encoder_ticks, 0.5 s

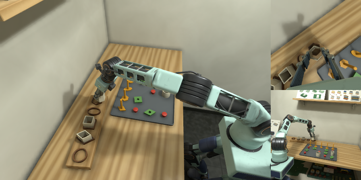R joints -18 59 -52 64 -132 -50 -8, 769 -120 930, 41 -17 -90, -39 -92 0, 48. Torso joints 302. Base. Camera 454 461 1606, 13 -69 -71, -98 -20 1
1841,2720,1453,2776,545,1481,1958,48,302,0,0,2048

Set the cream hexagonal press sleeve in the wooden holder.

1881,2780,1459,2678,554,1462,1992,38,302,0,0,2048
